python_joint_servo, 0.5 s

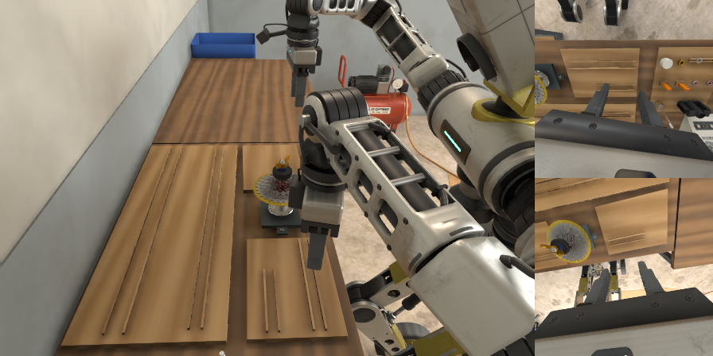R joints 140 50 -115 106 122 -96 43, 384 -230 232, 1 0 -100, 13 -99 0, 50. L joints 108 53 -85 117 109 -102 -123, 365 201 171, 1 0 -100, 15 99 0, 50. Torso joints 294. Base. Camera 428 584 554, 2 -82 -57, -100 -4 1
right.servo_j([2.438, 0.878, -2.010, 1.855, 2.135, -1.676, 0.753])
right.gripper.move(0.050)
left.servo_j([1.894, 0.930, -1.481, 2.041, 1.898, -1.785, -2.141])
left.gripper.move(0.050)
torso.move(0.294)
base.move(0.000, 0.000, 0.000)

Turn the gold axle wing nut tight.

finish()
